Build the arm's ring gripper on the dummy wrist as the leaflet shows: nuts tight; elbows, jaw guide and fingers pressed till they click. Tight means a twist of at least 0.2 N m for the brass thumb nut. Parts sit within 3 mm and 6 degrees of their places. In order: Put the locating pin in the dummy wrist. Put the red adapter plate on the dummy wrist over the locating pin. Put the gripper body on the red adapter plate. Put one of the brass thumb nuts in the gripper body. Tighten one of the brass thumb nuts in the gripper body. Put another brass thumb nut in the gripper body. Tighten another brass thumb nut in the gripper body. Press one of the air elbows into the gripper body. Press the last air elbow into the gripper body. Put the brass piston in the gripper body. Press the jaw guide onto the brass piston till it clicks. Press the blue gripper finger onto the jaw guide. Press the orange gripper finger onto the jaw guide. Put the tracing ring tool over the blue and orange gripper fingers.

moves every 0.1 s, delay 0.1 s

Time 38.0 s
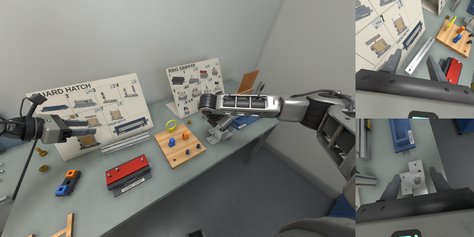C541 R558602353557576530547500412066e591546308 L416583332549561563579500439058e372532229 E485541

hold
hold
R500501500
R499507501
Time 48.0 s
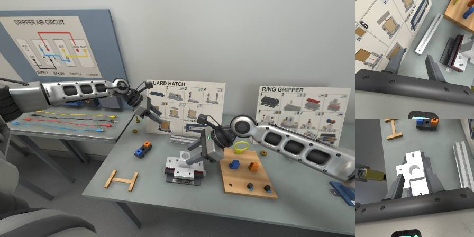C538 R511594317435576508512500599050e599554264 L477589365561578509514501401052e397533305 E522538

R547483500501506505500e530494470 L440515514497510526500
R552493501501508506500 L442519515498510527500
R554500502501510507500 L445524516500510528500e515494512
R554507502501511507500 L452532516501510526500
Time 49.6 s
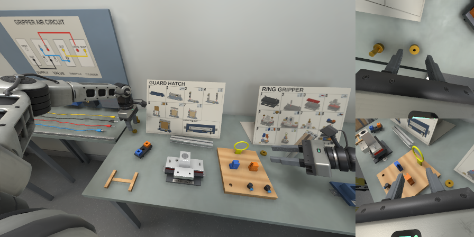C538 R588595319433554550560500580050e623555220 L437612376500600500488500401052e408534314 E522538

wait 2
R499499500
hold
R499500500
hold
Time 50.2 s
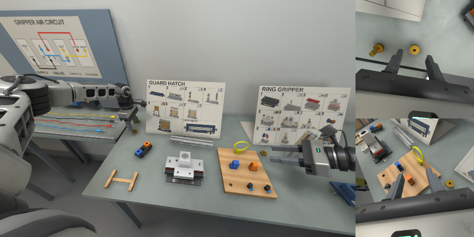C538 R588595319433555550560500580050e623555220 L437612376500600500488500401052e408534314 E522538

hold
L500508500
L500515500
L500518501
L500516501
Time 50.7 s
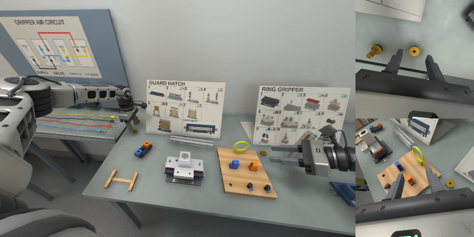C538 R588595319433555550560500580050e623555220 L437616376500600500488500401052e409535315 E522538

L500514500
L500511500
L500507500
hold
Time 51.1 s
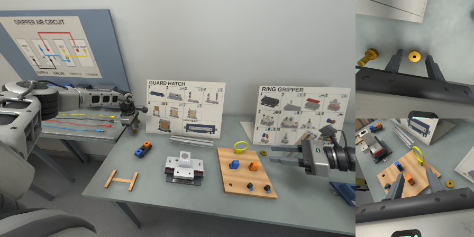C538 R588595319433555550560500580050e623555220 L437622376500600500488500401052e410538316 E522538

hold
hold
L500500500500500500460
L500500500500500500460
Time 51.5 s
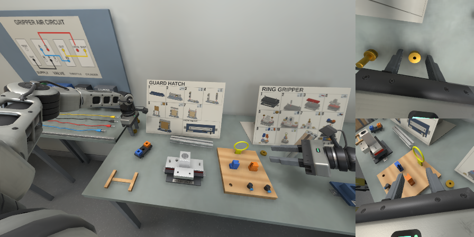C538 R588595319433555550560500580050e623555220 L437622376500600500488500401048e411538316 E522538

L500500500500500500468
hold
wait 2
L501484499
L504469497
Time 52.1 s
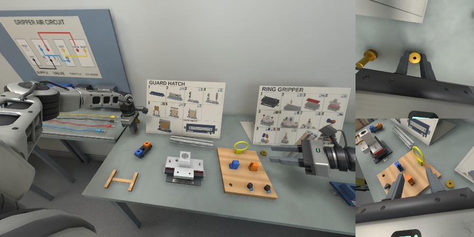C538 R588595319433555550560500580050e623555220 L437622376500600500488500401024e411538316 E522538

L514461487500502500500
L525461476499503500500e487482490
L532465468499504500500e489483491
L536471464499504500500e492487493
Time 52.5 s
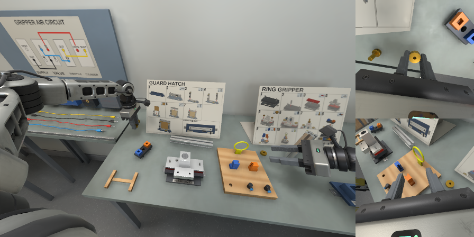C538 R588595319433554550559500580050e623555220 L445605369500600500485501401024e405531313 E522538

L537476462499505500500e495490495
L538477461500505500500e499490498
L538480460500505501500e506490503
L539482460499505501500
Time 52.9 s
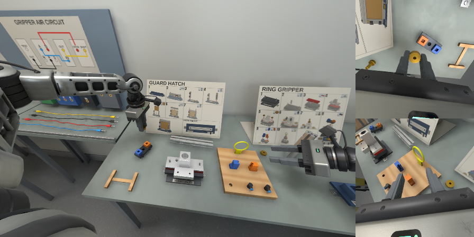C538 R588595319433554550560500580050e623555220 L461594352500600501478501403024e403526310 E522538

L540487458499506501500
L540492458500506500500
L539499458500506500500
L538508458499506499500e528495515
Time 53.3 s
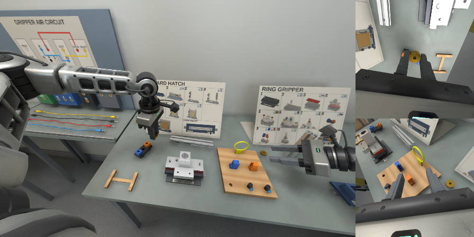C538 R588595319433555550560500580050e623555220 L478589334499600501469501405024e409522314 E522538

L534521463499505499500
L527530470499503499500
L515526483499502499500
L505517494
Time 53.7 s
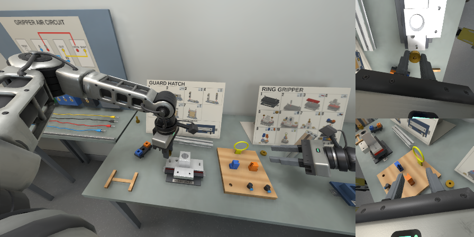C538 R588595319433555550560500580050e623555220 L492599319499600500463500407024e422523321 E522538

L500509500500500499500
L500505500
hold
hold
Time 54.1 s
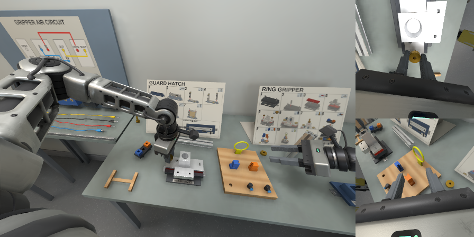C538 R588595319433555550560500580050e623555220 L492603319500600500463500407024e423526322 E522538

hold
L500502501
L500505500
L500507500500500501500
L500506500
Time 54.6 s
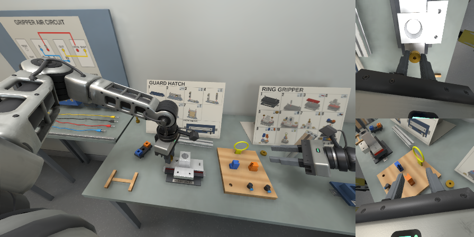C538 R588595319433555550560500580050e623555220 L492604319500600500463500407024e424526322 E522538

L500504500
hold
hold
hold
L500502500
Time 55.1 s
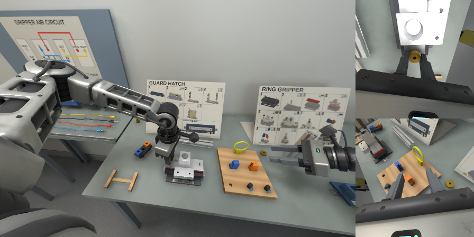C538 R588595319433555550560500580050e623555220 L492606319499600500463500407024e425527322 E522538

L500504500
L500503500
hold
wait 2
L500502500500503499500
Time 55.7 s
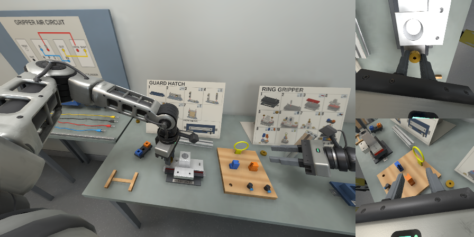C538 R588595319433555550560500580050e623555220 L492607319499600500463500407024e425528323 E522538

L500502500500521499500
L500502500500541500500e501498500
L500501500500550500500
L500501500500551500500
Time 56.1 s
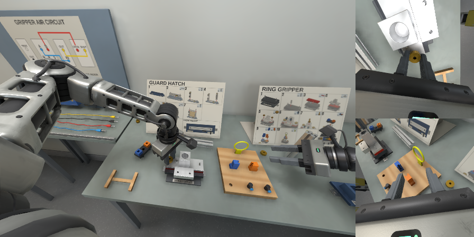C538 R588594319433554550560500580050e623555220 L492606319500600500423500436024e424527322 E522538

L500501500500551500500e501497500
L500501500499551500500
L500501500500552500500
L500501500500551500500
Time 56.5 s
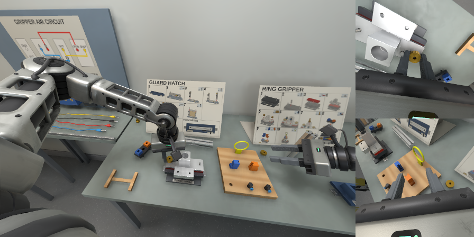C538 R588594319433554550560500580050e623555220 L492606319500600500400500508024e424526322 E522538

L500501500500551500500e501497500
L500501500500551500500
L501501500500551500500
L501501500500551500500e503498501
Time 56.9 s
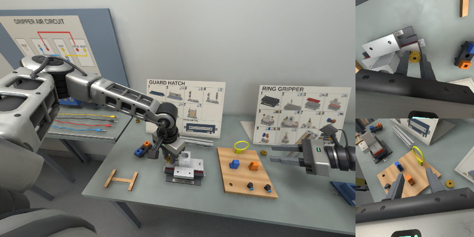C538 R588594319433555550560500580050e623555220 L492606319500600500434500575024e425525322 E522538

L501500500500551500500
L501500500500547500500
L501500500500530500500
hold
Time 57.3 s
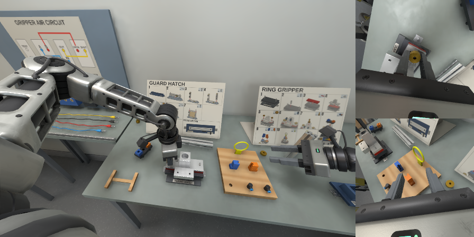C538 R588595319433555550560500580050e623555220 L492607319500600500489500599024e425525322 E522538

hold
hold
L501500500500500500511
hold
hold
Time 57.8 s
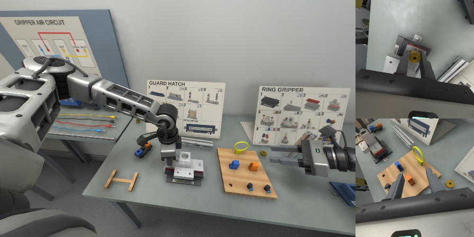C538 R588595319433555550560500580050e623555220 L492607319500600500494500600024e425525322 E522538

hold
L499500500500487500500
L500500500500465500500e500499500
L500500500500449500500
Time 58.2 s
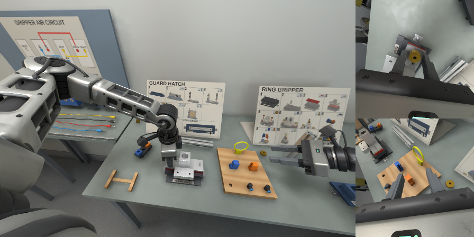C538 R588595319433554550560500580050e623555220 L492607319500600500479500598035e425525322 E522538

L500500500500445500500
L500500500500445500500e500501500
L500500500500444500500
L500500500500444500500
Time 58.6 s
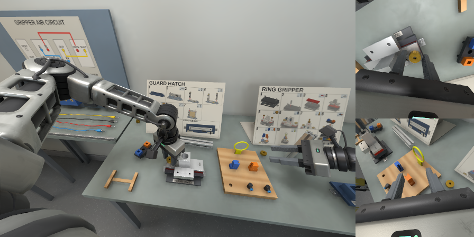C538 R588595319433555550560500580050e623555220 L492607319500600500414500551035e425526322 E522538

L500500500500445500500e499501500
L500500500500445500500
L500500500500444500500
L500501500500444500500e499501500
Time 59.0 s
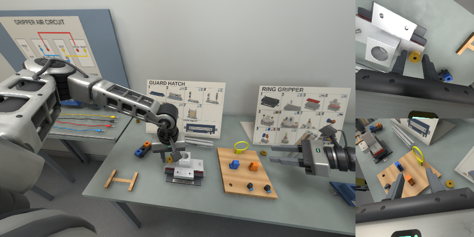C538 R588595319433555550560500580050e623555220 L492607319500600500402500480035e425526322 E522538

L500500500500445500500
L500500500500445500500
L500500500500444500500e499501500
L500500500500444500500
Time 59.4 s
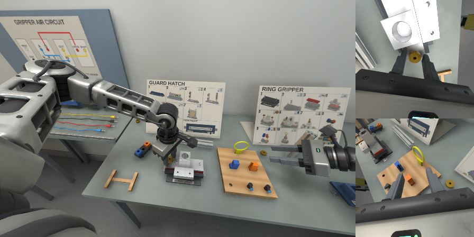C538 R588594319433554550560500580050e623555220 L492606319500600500449500414035e424527322 E522538

L500500500501445500500
L500500500500445500500e500500500
L500500500500444500500
L500500500500444500500
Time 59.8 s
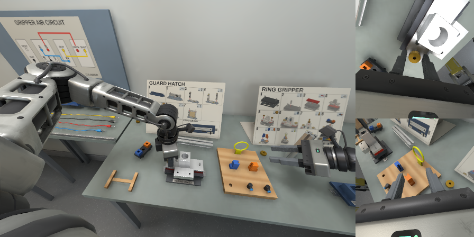C538 R588595319433555550560500580050e623555220 L492607319500600500530500405035e424528322 E522538

L500501500500444500500
L500500500500445500500
L500500500500445500500e501499500
L500500500500444500500
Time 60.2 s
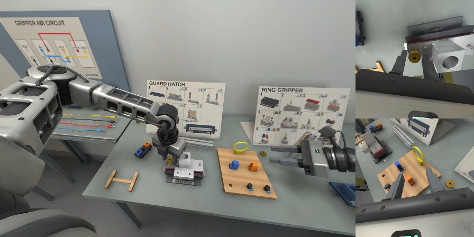C538 R588595319433554550560500580050e623555220 L492607319500600500595500469035e424530322 E522538

L500500500500444500500
L499500500500445500500
L500500500500445501500e499502500
L501500500500444500500
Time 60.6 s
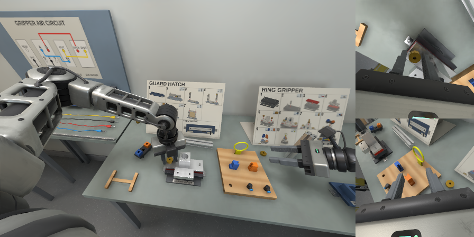C538 R588595319433555550560500580050e623555220 L492608319500600500591500541035e423531322 E522538

L501499500500444500500
L499499500500457500500e500499500
L499501500500480500500
L500501500500495500500
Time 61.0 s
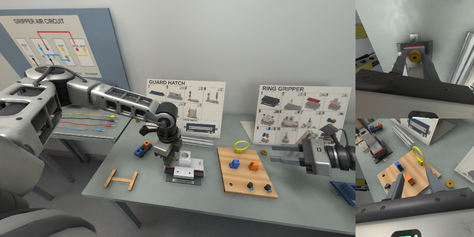C538 R588594319433555550560500580050e623555220 L492606319500600500537500593035e423531322 E522538

hold
hold
L500499500500501500465
hold
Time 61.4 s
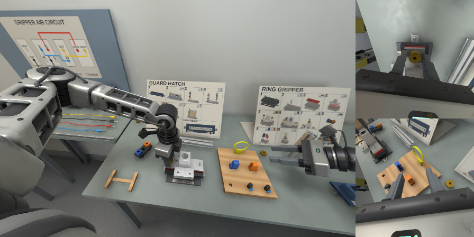C538 R588595319433555550560500580050e623555220 L492607319500600500533500595035e423531322 E522538

L500500500
hold
L500500500500512500500
L500500500500534500500
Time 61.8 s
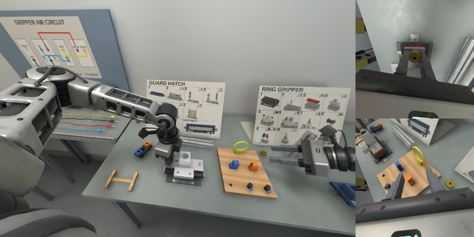C538 R588595319433554550560500580050e623555220 L492607319500600500535500594025e423531322 E522538

L500500500500550500500
L500500500500555500500e501496500
L500500500500556500500
L500500500500556500500
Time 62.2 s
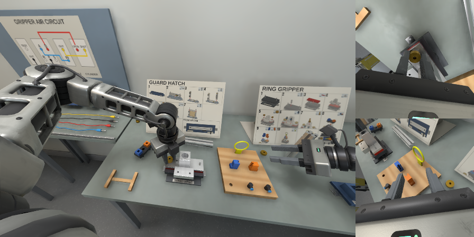C538 R588594319433555550560500580050e623554220 L492606319500600500589500546025e423529322 E522538

L500500500500556500500e503496501
L500500500500555500500
L500500500500555500500
L500500500500556500500
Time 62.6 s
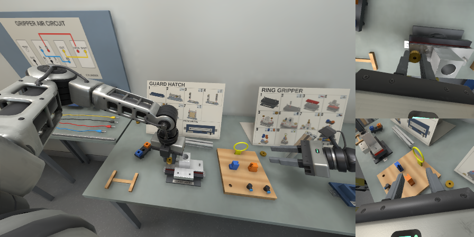C538 R588596319433554550559500580050e623555220 L492608319500600500594500465025e424530322 E522538

L500500500500556500500
L500500500500555500500e501497500
L500500500500555500500
L500500500500556500500e502496500
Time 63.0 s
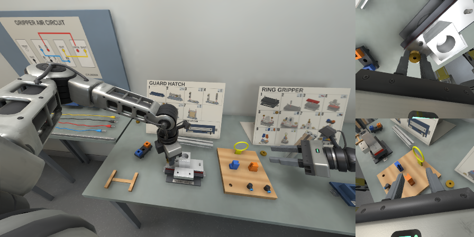C538 R588595319433555550560500580050e623555220 L492607319500600500526500403025e424528322 E522538

L500500500500556500500
L500500500500556500500
L500500500500556500500e501497500
L500500500500555500500
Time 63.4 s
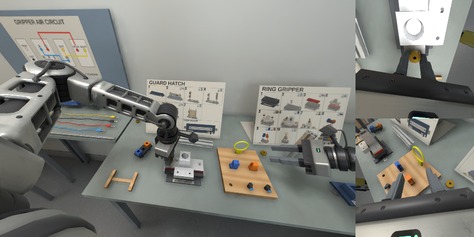C538 R588594319433555550560500580050e623555220 L492607319500600500454500411025e424527322 E522538

L500500500500555500500
L500500500500556500500
L500500500500556500500e501497500
L500500500500555500500
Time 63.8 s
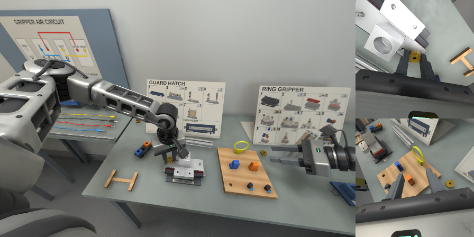C538 R588594319433555550560500580050e623555220 L492607319500600500401500485025e424526322 E522538

L500500500500555500500
L500500500500556500500e501497500
L500500500500556500500
L500500500500556500500
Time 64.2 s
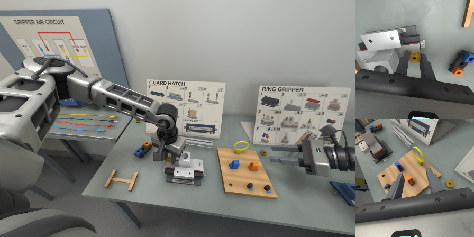C538 R588594319433555550560500580050e623555220 L492607319500600500417500555025e425526322 E522538

L500500500500555500500
L500500500500555500500e502495500
L500500500500543500500
L500500500500521500500
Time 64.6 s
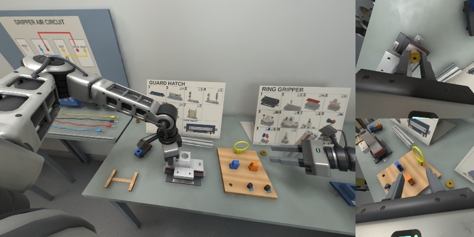C538 R588595319433555550560500580050e623555220 L492607319500600500483500598025e425525322 E522538

hold
hold
L500500500500500500510
hold
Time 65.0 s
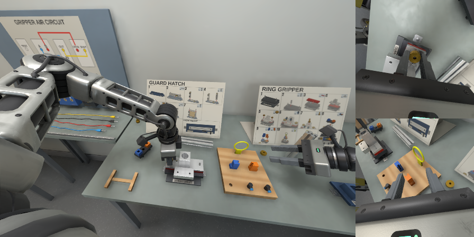C538 R588595319433554550560500580050e623555220 L492607319500600500493500600025e425524322 E522538

hold
hold
L500500500500496500500
L500500500500477500500
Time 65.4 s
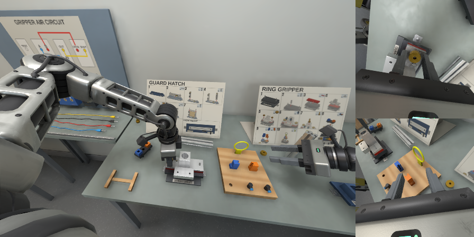C538 R588595319433554550560500580050e623555220 L492607319500600500492500600035e425524322 E522538

L500500500500456500500
L500500500500446500500
L500500500500445500500e500501500
L500500500500445500500
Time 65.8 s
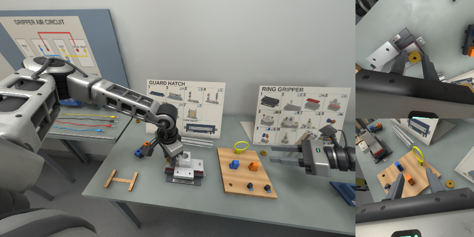C538 R588595319433555550560500580050e623555220 L492607319500600500433500575035e425526322 E522538

L501500500500444500500
L500500500500444500500e500501500
L500500500500445500500
L500500500500445500500
